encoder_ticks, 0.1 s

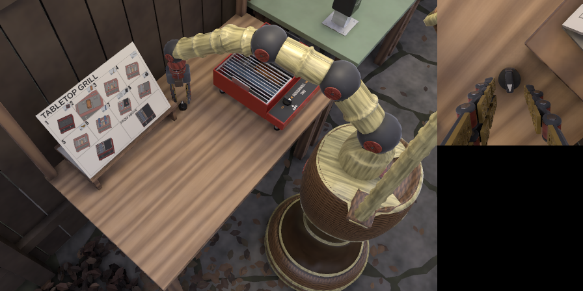R joints 3 49 23 55 0 53 -125, 785 -38 863, 0 0 -100, 85 53 0, 40. Torso joints 247. Base. Camera 184 794 2218, 23 -44 -87, -89 -45 0
2082,2601,2306,2679,2050,2651,624,40,247,0,0,2048

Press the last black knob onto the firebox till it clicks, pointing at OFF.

2075,2608,2317,2683,2044,2626,623,40,247,0,0,2048
